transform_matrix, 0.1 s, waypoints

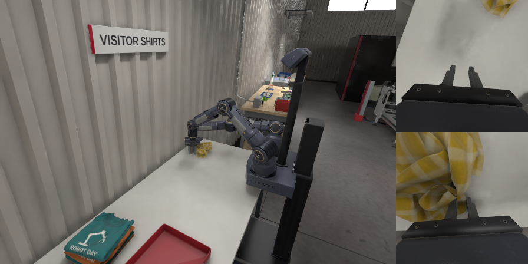R 694 -108 13, 0 -1 -100, -3 100 -1, 22. L 580 102 133, -1 0 -100, -84 -55 1, 32. Base. Camera -64 1339 889, 40 -83 -39, -89 -45 4
right matrix: -0.999 -0.033 0.002 0.694 -0.033 0.999 -0.007 -0.108 -0.001 -0.007 -1.000 0.013; gripper: 0.022
left matrix: 0.546 -0.838 -0.007 0.580 -0.838 -0.546 -0.003 0.102 -0.001 0.007 -1.000 0.133; gripper: 0.032
base: 0.000 0.000 0.000

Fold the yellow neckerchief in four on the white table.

right matrix: -0.999 -0.034 -0.002 0.694 -0.034 0.999 -0.006 -0.111 0.002 -0.006 -1.000 0.009; gripper: 0.017
left matrix: 0.546 -0.838 -0.007 0.581 -0.838 -0.546 -0.003 0.102 -0.001 0.007 -1.000 0.133
base: 0.000 -0.001 0.000
